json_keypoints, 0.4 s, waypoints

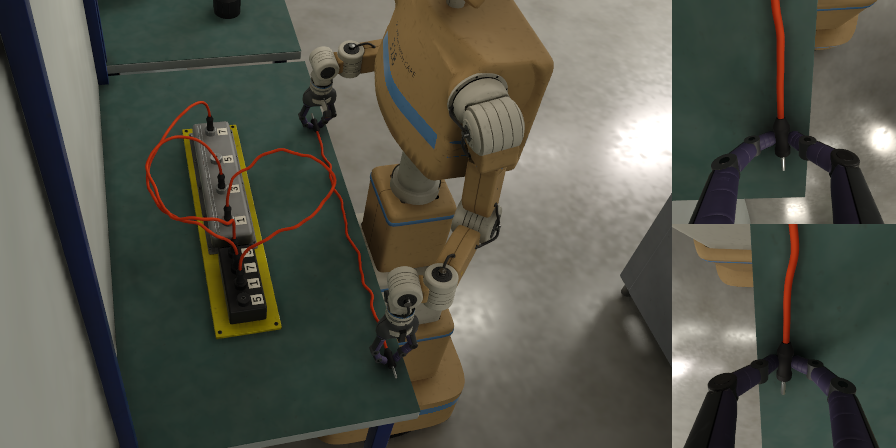R 173 -338 17, -1 -10 -99, 100 -1 0, 11, tips 0 -13 145, 0 15 146. L 183 428 17, 0 10 -99, -100 1 0, 11, tips 0 12 144, 0 -16 146. Base. Camera 653 1211 1501, -23 -61 -76, -96 25 9
{"right": {"points": [174.0, -325.8, 136.2, 157.7, -338.2, 16.9, 189.0, -338.5, 16.8], "thumb": [0.0, -13.3, 144.7], "index": [0.0, 14.7, 145.7]}, "left": {"points": [182.9, 415.1, 136.4, 167.4, 427.7, 17.1, 198.3, 427.5, 17.0], "thumb": [0.0, 11.7, 143.9], "index": [0.0, -15.8, 146.1]}, "base": [0.0, 0.0, 0.000]}

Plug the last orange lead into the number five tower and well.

{"right": {"points": [161.0, -321.4, 163.9, 175.7, -331.2, 44.8, 195.3, -331.0, 48.9], "thumb": [0.0, 17.2, 126.5], "index": [0.0, -28.2, 114.9]}, "left": {"points": [164.1, 400.0, 168.0, 176.5, 422.4, 50.3, 196.4, 420.7, 53.8], "thumb": [0.0, -16.3, 127.0], "index": [0.0, 30.2, 113.1]}, "base": [-0.1, 0.4, 0.000]}
